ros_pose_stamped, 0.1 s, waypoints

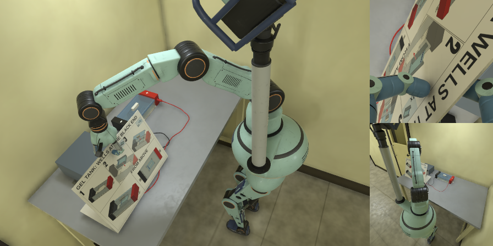R 419 457 242, -1 -1 -100, 100 2 -1, 1, tips 0 -10 130, 6 6 133, -5 6 133. Base. Camera -191 844 1078, 38 -56 -74, -88 -47 -9
pose: {position: {x: 0.4191, y: 0.4574, z: 0.2419}, orientation: {x: -0.699, y: -0.715, z: 0.004, w: 0.000}}
gripper: {position: 0.0014}
thumb: {thumb_x: 0.0000, thumb_y: -0.0104, thumb_z: 0.1300}
index: {index_x: 0.0057, index_y: 0.0056, index_z: 0.1334}
middle: {middle_x: -0.0051, middle_y: 0.0057, middle_z: 0.1331}
base: {forward: 0.0000, left: 0.0000, turn_left: 0.000}

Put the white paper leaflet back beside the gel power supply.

pose: {position: {x: 0.4191, y: 0.4574, z: 0.2435}, orientation: {x: -0.698, y: -0.716, z: 0.005, w: -0.001}}
gripper: {position: 0.0000}
thumb: {thumb_x: 0.0000, thumb_y: -0.0040, thumb_z: 0.1273}
index: {index_x: -0.0043, index_y: -0.0020, index_z: 0.1239}
middle: {middle_x: 0.0045, middle_y: -0.0024, middle_z: 0.1238}
base: {forward: -0.0001, left: 0.0000, turn_left: 0.000}
